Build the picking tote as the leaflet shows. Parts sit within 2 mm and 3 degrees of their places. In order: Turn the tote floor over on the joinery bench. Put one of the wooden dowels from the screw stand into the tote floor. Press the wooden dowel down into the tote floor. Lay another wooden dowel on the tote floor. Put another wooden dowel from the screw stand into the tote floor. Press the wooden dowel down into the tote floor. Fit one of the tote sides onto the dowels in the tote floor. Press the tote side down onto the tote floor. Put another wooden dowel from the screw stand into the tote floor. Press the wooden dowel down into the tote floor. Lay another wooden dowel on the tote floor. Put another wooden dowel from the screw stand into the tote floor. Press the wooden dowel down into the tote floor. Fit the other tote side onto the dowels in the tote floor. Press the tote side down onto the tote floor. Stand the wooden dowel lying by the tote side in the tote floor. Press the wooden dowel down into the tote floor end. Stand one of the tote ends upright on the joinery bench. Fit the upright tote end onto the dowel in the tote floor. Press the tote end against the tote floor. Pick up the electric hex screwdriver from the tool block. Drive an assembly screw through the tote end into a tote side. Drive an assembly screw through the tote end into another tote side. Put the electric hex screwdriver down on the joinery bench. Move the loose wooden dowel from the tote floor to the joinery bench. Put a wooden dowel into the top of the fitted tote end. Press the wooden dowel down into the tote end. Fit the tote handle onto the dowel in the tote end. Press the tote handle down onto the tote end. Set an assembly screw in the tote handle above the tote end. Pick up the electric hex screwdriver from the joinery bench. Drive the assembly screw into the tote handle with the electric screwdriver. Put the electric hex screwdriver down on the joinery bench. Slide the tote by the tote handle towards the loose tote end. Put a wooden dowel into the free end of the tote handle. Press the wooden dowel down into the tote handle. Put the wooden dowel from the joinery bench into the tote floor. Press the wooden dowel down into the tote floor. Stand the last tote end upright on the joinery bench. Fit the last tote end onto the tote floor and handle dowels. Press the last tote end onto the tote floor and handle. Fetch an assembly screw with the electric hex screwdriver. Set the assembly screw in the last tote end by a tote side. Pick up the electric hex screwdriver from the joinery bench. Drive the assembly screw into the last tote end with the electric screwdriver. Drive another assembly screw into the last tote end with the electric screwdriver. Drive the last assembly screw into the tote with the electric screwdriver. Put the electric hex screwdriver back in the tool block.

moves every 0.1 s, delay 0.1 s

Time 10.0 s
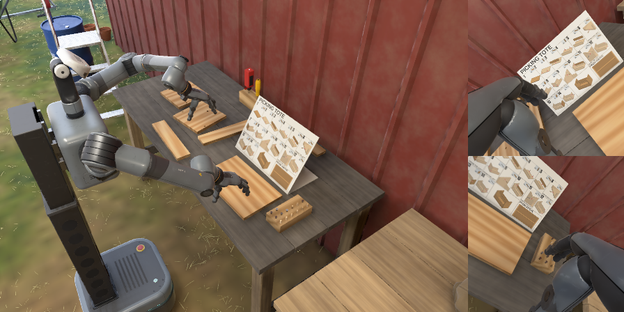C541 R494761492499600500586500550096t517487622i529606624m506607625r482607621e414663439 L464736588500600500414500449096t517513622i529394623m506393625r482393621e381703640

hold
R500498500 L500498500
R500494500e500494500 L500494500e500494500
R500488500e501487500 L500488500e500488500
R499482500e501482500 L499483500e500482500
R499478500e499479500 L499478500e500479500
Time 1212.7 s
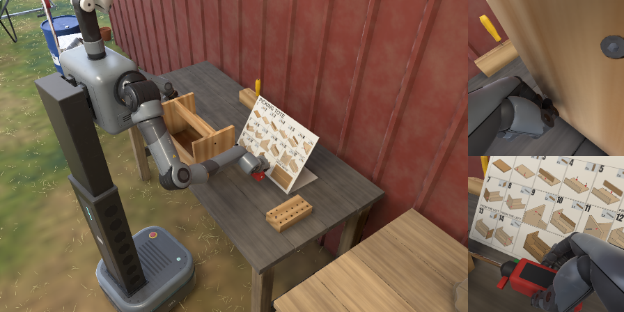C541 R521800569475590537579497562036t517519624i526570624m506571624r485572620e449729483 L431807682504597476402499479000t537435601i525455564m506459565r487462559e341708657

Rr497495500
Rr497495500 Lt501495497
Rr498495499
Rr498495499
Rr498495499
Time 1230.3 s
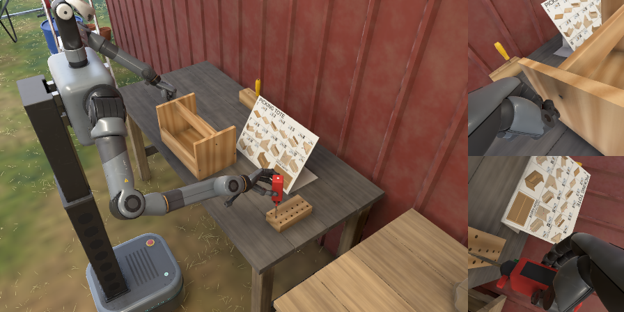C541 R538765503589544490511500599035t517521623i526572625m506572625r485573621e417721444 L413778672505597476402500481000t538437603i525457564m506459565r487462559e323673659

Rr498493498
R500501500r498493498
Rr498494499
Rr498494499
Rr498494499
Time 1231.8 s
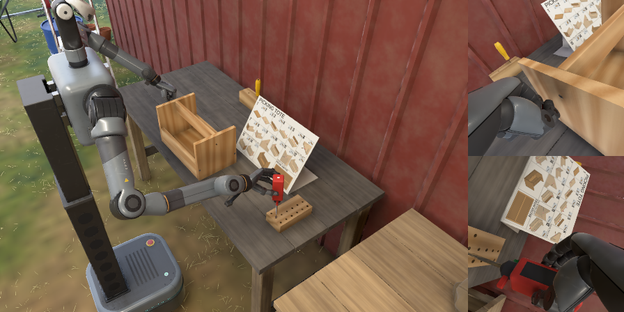C541 R538764503589544490511500599035t517521623i526572625m506572625r485573621e418720444 L413778672505597476402500481000t538437603i525457564m506459565r487462559e323673659

Rr498493498
Rr498493498
R500499501r498493499
R500500502r498494499
R499501502r498494499
R499502501r498493498
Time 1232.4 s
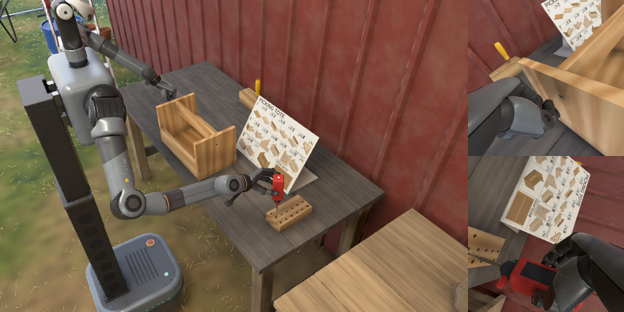C541 R538764503589544490511500599035t517521623i526572625m506572625r485573621e418721444 L413778672505597476402500481000t538437603i525457564m506459565r487462559e323673659

R499502500r498493498
R499502500r498493499
Rr498494499
Rr498494499
R500499500r498493498
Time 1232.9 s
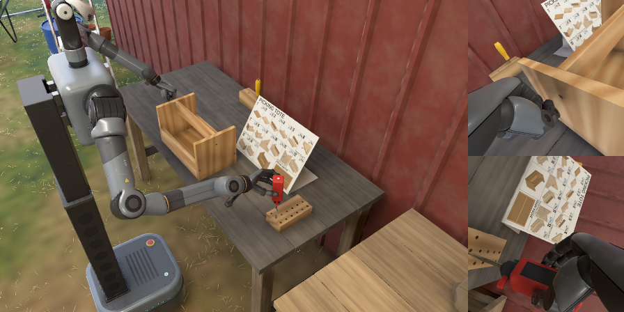C541 R538765503589544490511500599035t517521623i526572625m506572625r485573621e418722445 L413778672505597476402500481000t538437603i525457564m506459565r487462559e323673659

Rr498493498
Rr498493499
R499500500r498494499
R499502500r498494499
Rm500481492r498493498
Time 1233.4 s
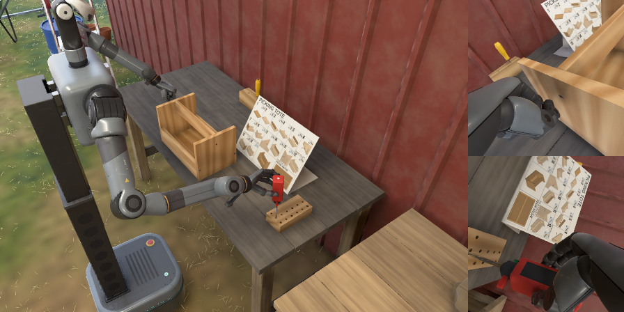C541 R538766503590543490511500599035t517521623i526572625m506572625r485573621e418722445 L413778672505597476402500481000t538437603i525457564m506459565r487462559e323673659

R500501500r498493498
R500497500r498493499
R500491500r498494499
R500485500r498494499
R499483500r498493499
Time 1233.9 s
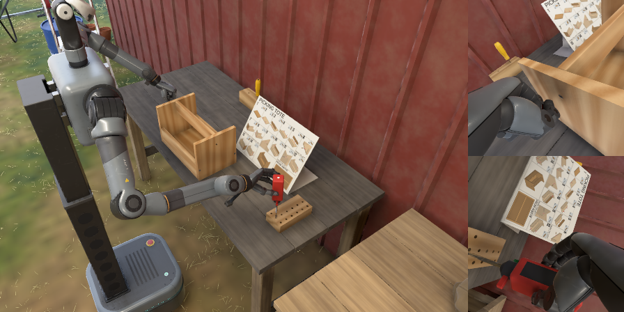C541 R538764503589544490511501599035t517521623i526572625m506572625r485573621e418721445 L413778672505597476402500481000t538437603i525457564m506459565r487462559e323673659

R499482500r498493499
R499480500r498493498
R500478501r498493498
R500477500r498493498
R499483500r498494499
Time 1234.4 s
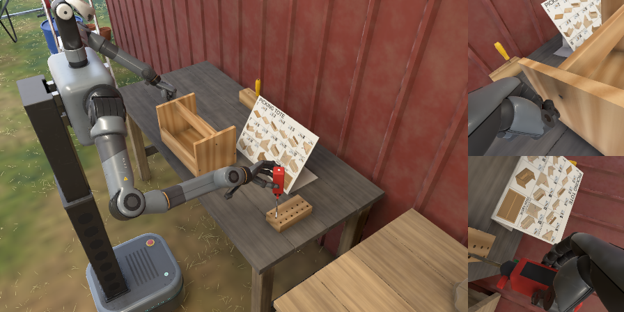C541 R538754503589544490511501599035t517521623i526572625m506572625r485573620e419716440 L413778672505597476402500481000t538437603i525457564m506459565r487462559e323673659

R499492500r498494499
Rr498494499 L499500500
Rt507551476r498493499
Rr498493499
Rr498493499
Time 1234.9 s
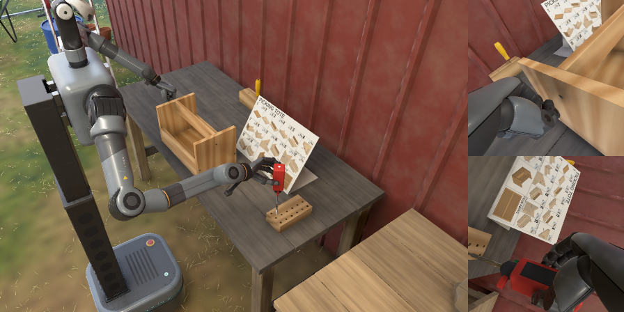C541 R538751503589544490511500599035t517520623i526572625m506572625r485573621e420714438 L413778672505597476402500481000t538437603i525457564m506459565r487462559e323673659

R497495503r498493498 L500500499
R490481514500503500500t507551475r498493498e493510507 L502502495e504498502
R483468524500507500500r498494498e489518512 L504504491
R479462528500508500500r498494499e493518514 L504503492
R479461529500508500500r498494499 L503503493
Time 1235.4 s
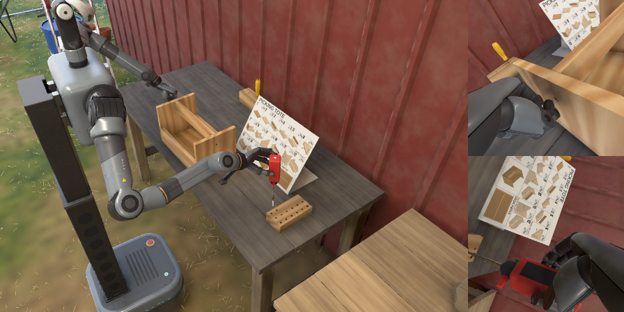C541 R533742510588544484518501598035t518520623i526572625m506572624r485572620e417718441 L415779669505597476402500481000t538437603i525457564m506459565r487462559e325673659

R478460531500508500500r498494499 L502501495
R477463532500508500500r498494499
R477467533501509500500r498494499
R476472534501509500500r498494499
R476479535500509500500r498494499
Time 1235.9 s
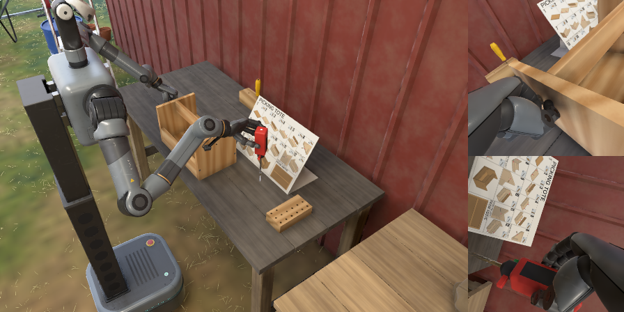C541 R521722527584544470533500594035t518520623i526572625m506572624r485572621e420727452 L415780668505597476402500481000t538437603i525457564m506459565r487462559e325674659

R476485535499509500500r498494499 Lt499497498
R476491535500509500500r498494499
R475496536500510500500r498494499
R473499539500510500500r498494499 Lt499498499
R474499538500509500500r498494499 Lt499498498
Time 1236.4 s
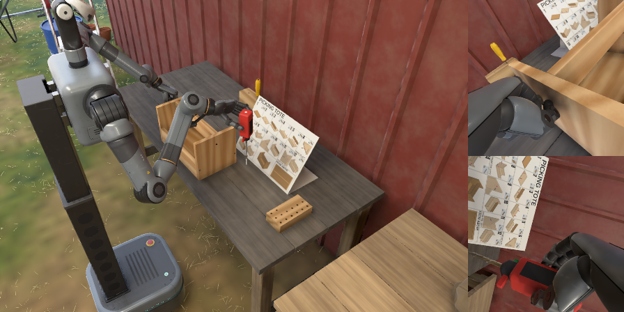C541 R507717545578544455550501587035t518520623i526572625m506572624r485572621e428735473 L416780668505597476402500481000t537437603i525457564m506459565r487462559e325674659

R484499522500506500500r498494499 Lt499497498
R494499506r498494499
Rt506551476r498494499 Lt500498499
Rr498494498
Rr498494498
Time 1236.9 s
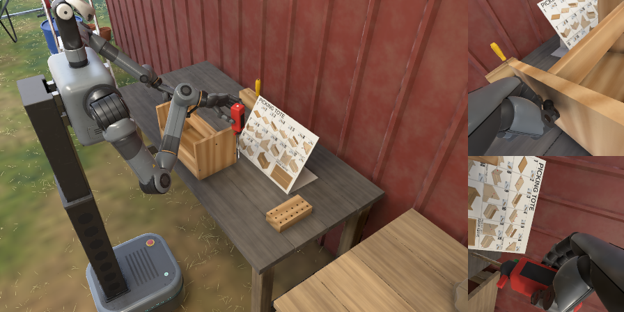C541 R501716553574544450556501583035t517520623i526572625m506572624r485572621e430737486 L415780668505597476402500481000t537437603i525457564m506459565r487462559e325674659

R500499501r498494499
Rr498494499
Rr498494499 Lt499497498
R500500499r498494499 Lt499498498
Rr498494499
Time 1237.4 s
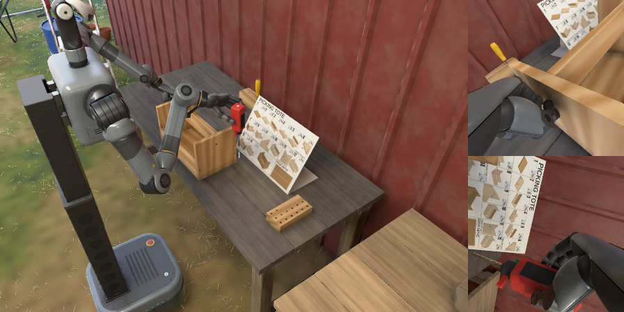C541 R501716553574544450556501583035t517520623i526572625m506572624r485572620e430737486 L415780668505597476402500481000t537437603i525457564m506459565r487462559e325674659

Rr498494499
Rr498494499 Lt500497498
R501504498503501503500r498494499
R504512495508502508500r498494499
R506518492512502512500r498494499 Lt499496498
R506520491513502513500r498494499
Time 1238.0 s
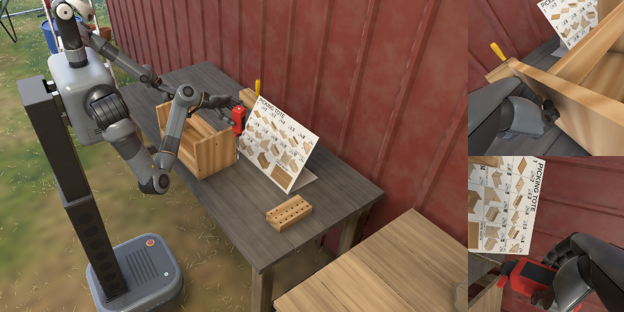C541 R502719553571551451557499582035t517520623i526572625m506572624r485572621e428737486 L415780668505597476402500481000t538437602i525457564m506459565r487462559e325674659

R506519491513503513500r498494499
R506518491512503513500r498494499 Lt499496497
R506519491512503512500r498494499
R507519492513503512500t505551476r498494499 Lt499495497
R507519491513503513500r498494499 Lt499495497
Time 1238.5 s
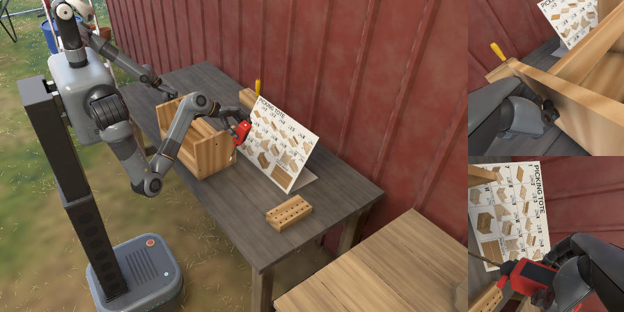C541 R505732548552577463562495578035t517520623i526572625m506572624r485572621e421740486 L415780668505597476402500481000t537437603i525457564m506459565r487462559e325674659

R507519491513502513500r498494498 Lt499495496
R507520491512502512500r498493498e495500498
R506520491512503512500r498493498e500498491
R507520490513503513500t507552476r498494499e502499490 Lt499495496
R507520489513503513500r498494499e500500496
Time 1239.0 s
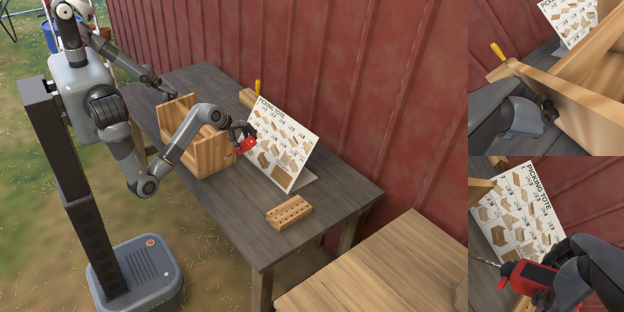C541 R508744544529594482567493574035t516520623i526571625m506572624r485573620e418740485 L415780668505597476402500481000t537436602i525457564m506459565r487462559e325674659

R507520490512503512500t507552475r498494499
R507520491512503512500r498494499 Lt499495496
R508521491512503513500r498494499
R508521490513503513500r498494499
R507521490513503513500r498494499e505499497
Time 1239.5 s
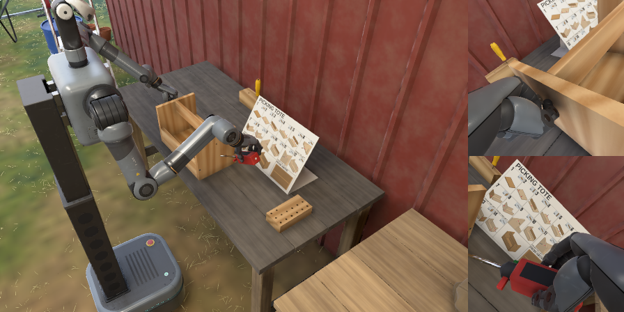C541 R512756540504600504573494568035t516520623i526571625m506572624r485573620e418740485 L415780668505597476402500481000t537436602i525457564m506459565r487462559e325674659

R507522490512503513500r498494499e508497489
R507521490512503512500t508552475r498494499e509496490
R507521489513503512500r498494499 Li500501500
R506521491512503512500r498494499 Li500500501
R505519494511503511500r498494499 Li500500501
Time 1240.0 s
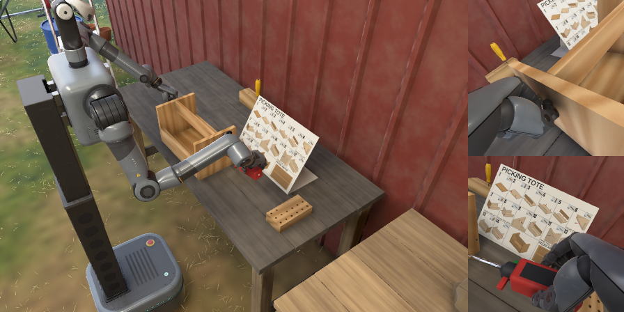C541 R515768536481594528578497563035t516520623i526571625m506572624r485573620e422739482 L415780668505597476402500481000t537436602i525457564m506459565r487462559e325674659

R501515499509502508500r498494499 Li500501500
R497510504506501506500r498494499 Li500501500
R493504509r498494499
R490501512r498494499 Li500501500
R492499510r498494499 Li500501500
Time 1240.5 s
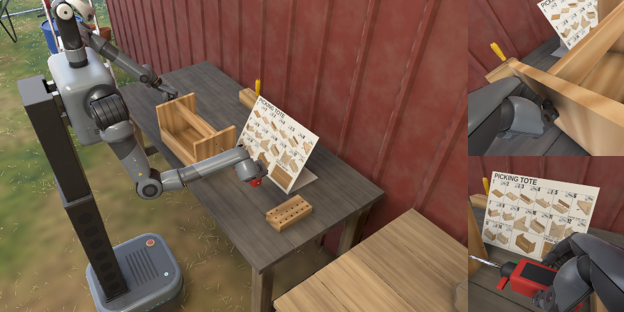C541 R514776537469586541580500560035t516520623i526571625m506572624r485573620e424738484 L415780668505597476402500481000t537436602i525457564m506459565r487462559e325674659

R496498504r498494499 Li500499500
Rr498494499 Li500499500
R500500500501500501500r498494499
Rt509552475r498494499
Rr498494499
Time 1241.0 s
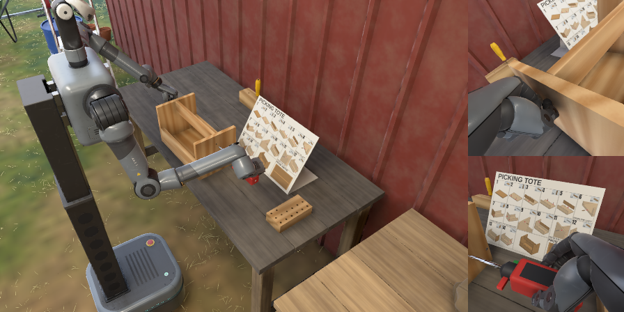C541 R512776540469586541580500560035t516520623i526571625m506572624r485573620e422739485 L415780668505597476402500481000t537435601i525455564m506459565r487462559e325674659

R499498500r498494499
R499498501r498494499
R499499503r498494499
R499499503r498494499 Lt499496497
R498499503r498494499
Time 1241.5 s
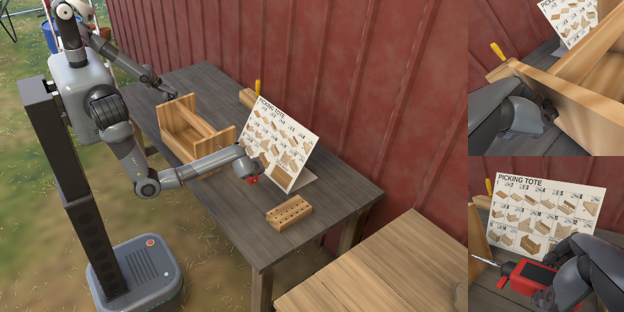C541 R512776541469585542580500560035t517520624i526571625m506572624r485572620e422739485 L415780668505597476402500481000t537435601i525455564m506459565r487462559e325674659

R497499504r498494499e499500496
R497499505r498494499e499499493
R497499504r498494499e499499493
R497499503t507552475r498494499e499499495 Lt499497497
Rr498494499
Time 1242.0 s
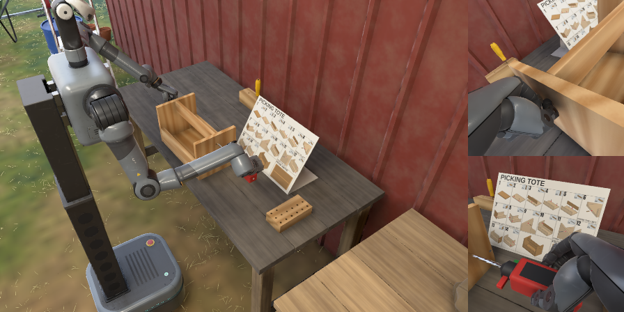C541 R510776543469585541580500560035t517520624i526571625m506572624r485572620e422739484 L415780668505597476402500481000t537435601i525455564m506459565r487462559e325674659

R500498500r498494499
Rr498494499
Rr498494499 Lt500497498
Rr498494499 Li500500499
Rr498494499
R499499499r498494499
Rr498494499
R498500499r498494499 Lt499497499
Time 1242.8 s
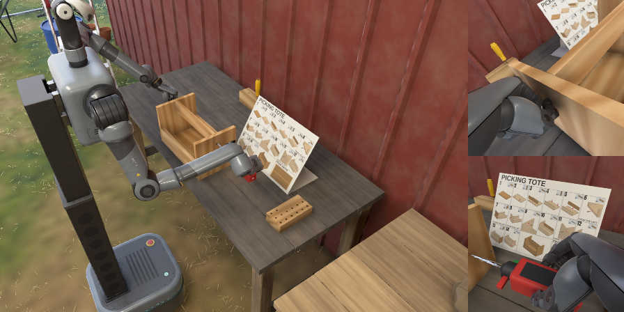C541 R510776543469585541580500560035t517520624i526571625m506572624r485572620e421739483 L415780668505597476402500481000t537435601i525455563m506459565r487462559e325674659

Rr498494499
R499500499r498494499 L500500499
Rr498494499
R499499500r498494499
R498499502r498494499
R497499503r498494499
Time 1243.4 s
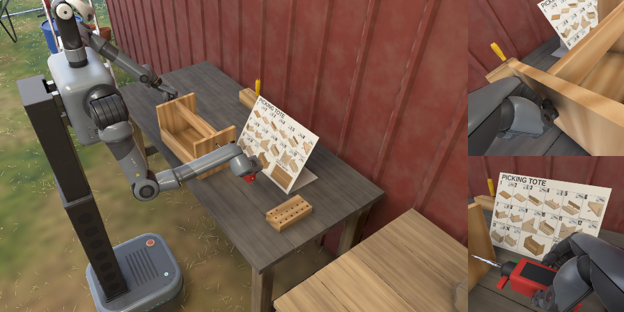C541 R509776543469585542580500560035t517520624i526571625m506572624r485572620e421739483 L415780668505597476402500481000t537435602i525455563m506459565r487462559e325674659

R498499502r498494499
R498499502r498494499
R498498503r498494499
R498497503499500499500r498494499
R498496503498500498500r498494499 Lt500498498
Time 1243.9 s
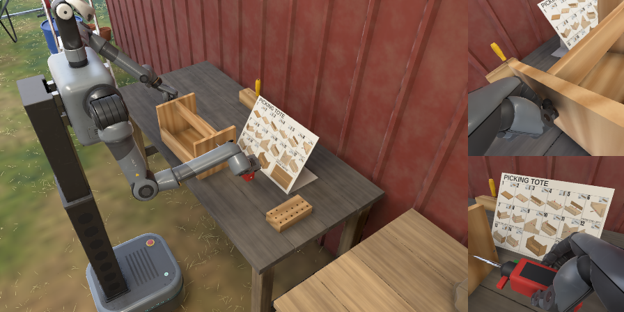C541 R508776545469585541580500560035t517520624i526571625m506572624r485572620e420739483 L415780668505597476402500481000t537435602i525455563m506459565r487462559e325674659

R497495504498499498500r498494499
R497494504498499499500r498494499
R498494504498500499500r498494499
R498495504498500498500r498494499
Rr498494499
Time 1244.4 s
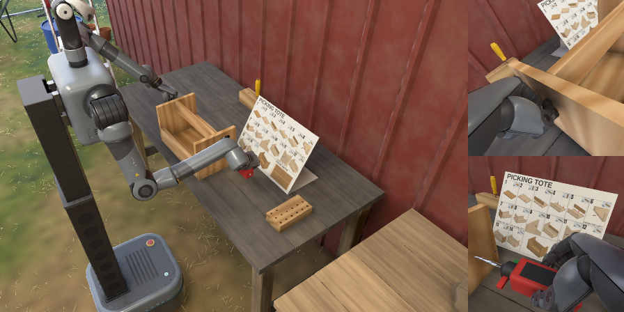C541 R507774547471588538579500561035t517520624i526571625m506572624r485572621e419740484 L415780668505597476402500481000t537435601i525455563m506459565r487462559e325674659

Rr498494499
Rr498494499 Lt499498499
Rr498494499
Rr498494499
Rr498494499
Rr498494499
R500499499r498494499
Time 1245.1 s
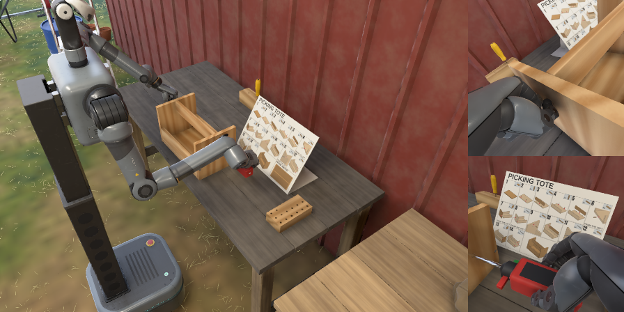C541 R506773548472589537579500561035t517520624i526571625m506572624r485572621e419740484 L415780668505597476402500481000t537435601i525455563m506459565r487462559e325674659

Rr498494499
Rr498494499 Lt500498500
Rr498494499
Rr498494499
R500499500r498494499
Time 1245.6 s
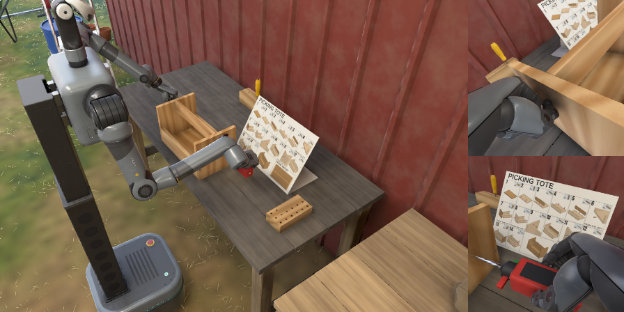C541 R506773548472589537579500561035t517520624i526571625m506572624r485572621e419740484 L415780668505597476402500481000t537435602i525455563m506459565r487462559e325674659

R499499501r498494499
R498499503r498494499 Lt500498498
R498499504r498494499
R497499504r498494499
R497499505t508552475r498494499 Lt500497498
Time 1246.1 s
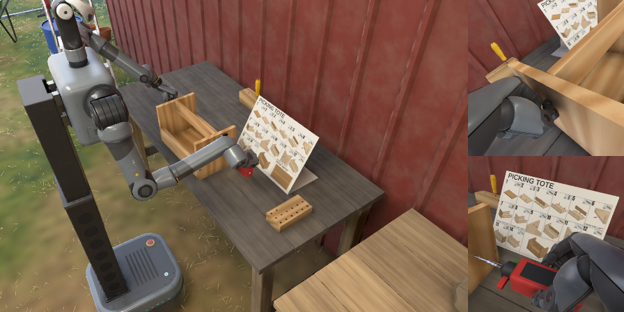C541 R506774549472589537580500561035t516520623i526571625m506572624r485572621e418740484 L415780668505597476402500481000t537436602i525455563m506459565r487462559e325674659

R496499505r498494499
R496499506500499501500r498494499 L500500499500500500500
Rm500482493r498494499
Rr498494499 L500500499
R495499506t509552475r498494499
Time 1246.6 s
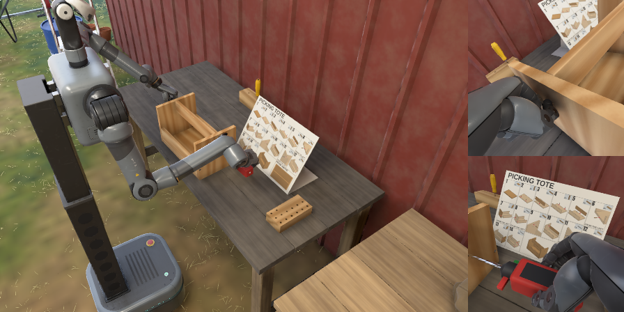C541 R506773549473589536580500560035t516520623i526571625m506572624r485572621e418740484 L415780668505597476402500480000t537436602i525455563m506459565r487462559e325674659

Rr498494499
Rr498494499
Rr498494499 Lt500496498
R495500505t510552475r498494499
Rr498494499
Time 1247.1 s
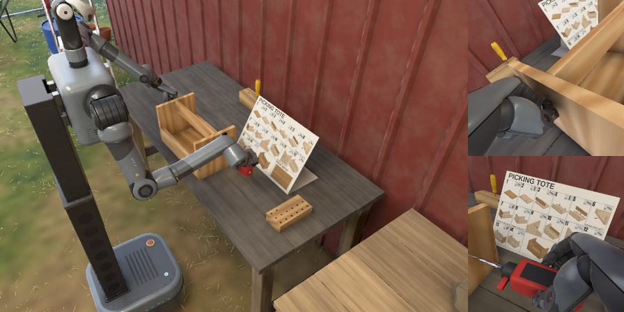C541 R506773549473589536580500560035t516520623i526571625m506572624r485573621e418740485 L415780668505597476402500480000t537435602i525455563m506459565r487462559e325674659

R495499505r498494499
R495499506r498494499
R495500505r498494499 L501500498
Rr498494499e501499495 Lt501497497
Rr498494499e503499492
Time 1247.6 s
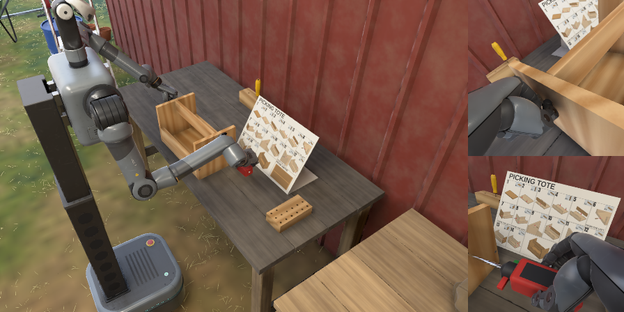C541 R506773550473589536580499561035t516520623i526571625m506572624r485572621e418740485 L415780668505597476402500480000t537435602i525455563m506459565r487462559e325674659

R496499505r498494499e503498492
R496499504r498494499e502498494
Rr498494499
R496500503r498494499 Lt501496498
R496500503r498494499
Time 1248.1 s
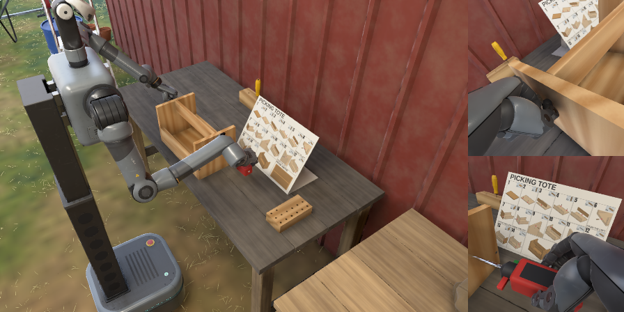C541 R505773550473589536579499561035t516520624i526571625m506572624r485572620e419739481 L415780668505597476402500480000t537435602i525455563m506459565r487462559e325674659

Rr498494499
R497500503r498494499
Rr498494499
Rr498494499
R497500502t510553474r498494499
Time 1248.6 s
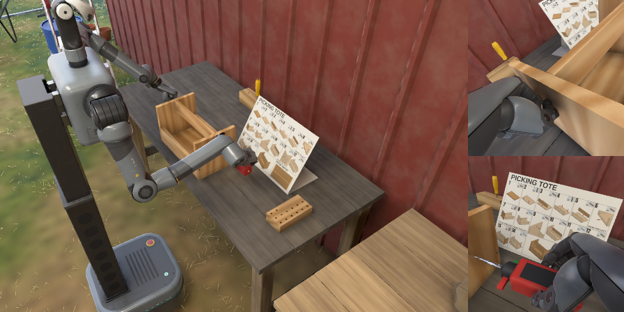C541 R505773551473589537579499561035t516519624i526570625m506571624r485572620e419739481 L415780668505597476402500480000t537435602i525455563m506459565r487462559e325674659

Rr498494499
Rr498494499
Rr498494499
R498500501r498494499 Lt500496497
R498500501r498494499 Li500501500
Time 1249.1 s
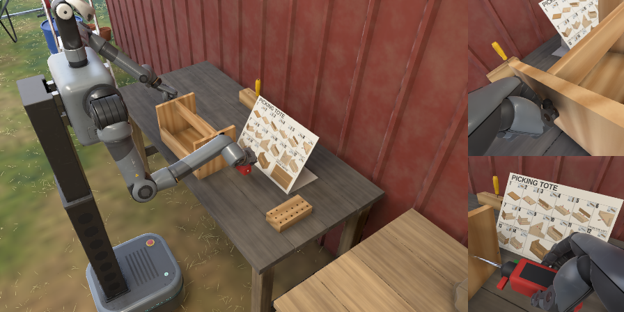C541 R505773551473589537579499561035t517519624i526570625m506571624r485572620e418739481 L415780668505597476402500480000t537435602i525455563m506459565r487462559e325674659

Rr498495499
Rm500483494r498495499
R498500501r498495499
Rr498495499 Lt500497497
Rr498495499
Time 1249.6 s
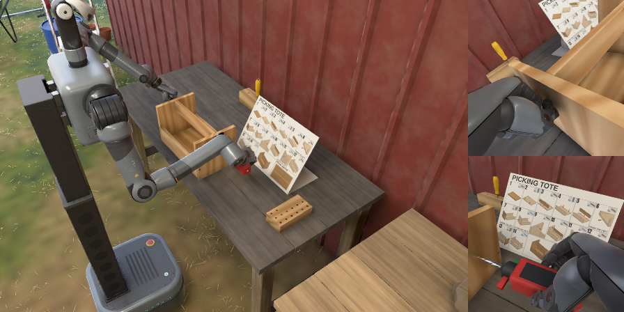C541 R504773552473589537579499561035t517519624i526570625m506571624r485572620e418739481 L415780668505597476402500480000t537435602i525455563m506459565r487462559e325674659

R499499501r498495499
Rr498495499
Rr498495499
Rr498495499
R499500500r498495500 Lt501496498
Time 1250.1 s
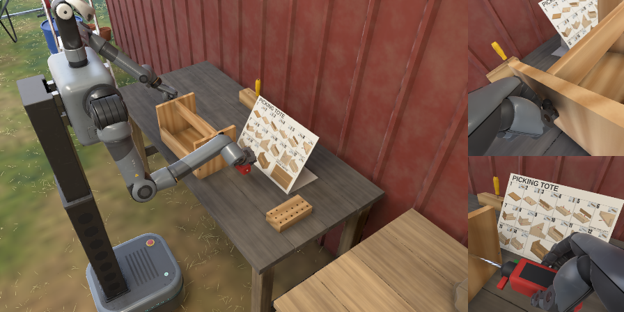C541 R504773552473589537579499561035t517519624i526570625m506571624r485572620e418739482 L415780668505597476402500480000t537436601i525455563m506459565r487462559e325674659

Rr498495500
R499500500r498495500
R499499500r498495499
R498499500r498495499
Rr498495499
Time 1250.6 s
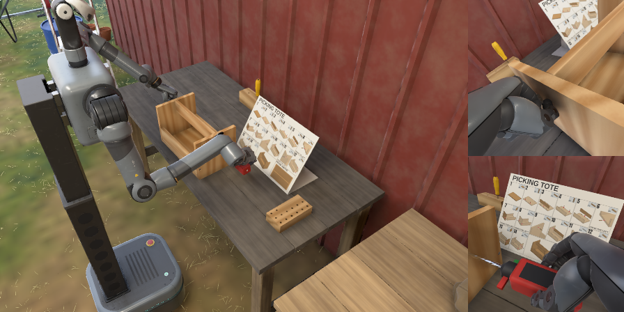C541 R504773552473589537579498561035t517519624i526570625m506571624r485572620e418740482 L415780668505597476402500480000t537435602i525455563m506459565r487462559e325674659

Rt510554474r498495499
R499499501r498495499
Rr498495499
Rr498495500
Rr498496500
